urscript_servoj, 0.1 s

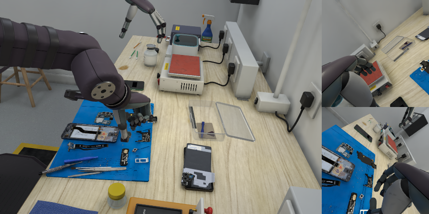R joints 40 62 58 94 -53 37 -51, 683 -141 70, 18 0 -98, 21 98 4, 6, tips 16 26 121, 17 57 122, 7 35 79, -9 32 69, -22 31 62. L joints -16 22 -18 118 -73 11 64, 637 228 212, 0 0 -100, -100 0 0, 114, tips 15 24 137, 21 -109 141, 4 -109 140, -13 -110 136, -28 -111 118. Torso joints 514. Camera 788 -690 513, -5 84 -53, 99 11 7
servoj([0.6904, 1.0836, 1.0051, 1.6348, -0.9230, 0.6442, -0.8960]) # right
rq_move(243) # right
set_thumb([0.016, 0.026, 0.121]) # right
set_index([0.017, 0.057, 0.122]) # right
set_middle([0.007, 0.035, 0.079]) # right
set_ring([-0.009, 0.032, 0.069]) # right
set_little([-0.022, 0.031, 0.062]) # right
servoj([-0.2840, 0.3806, -0.3145, 2.0622, -1.2795, 0.1889, 1.1235]) # left
rq_move(0) # left
set_thumb([0.015, 0.024, 0.137]) # left
set_index([0.021, -0.109, 0.141]) # left
set_middle([0.004, -0.109, 0.140]) # left
set_ring([-0.013, -0.110, 0.136]) # left
set_little([-0.028, -0.111, 0.118]) # left
set_torso([0.514])

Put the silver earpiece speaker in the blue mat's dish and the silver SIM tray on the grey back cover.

servoj([0.6781, 1.2191, 1.0545, 1.5129, -0.9202, 0.7917, -1.1427]) # right
rq_move(235) # right
set_thumb([0.016, 0.024, 0.122]) # right
set_index([0.016, 0.061, 0.123]) # right
set_ring([-0.009, 0.032, 0.070]) # right
servoj([-0.2829, 0.3807, -0.3130, 2.0619, -1.2774, 0.1896, 1.1215]) # left
